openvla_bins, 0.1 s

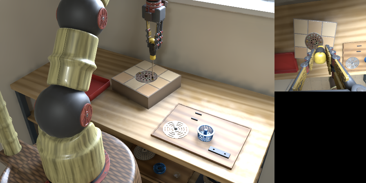R 74 -217 1331, 3 80 60, 81 33 -49, 31. Base. Camera 849, -3 -82 -57

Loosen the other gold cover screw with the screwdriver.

128 128 128 128 128 128 42 128 128 128
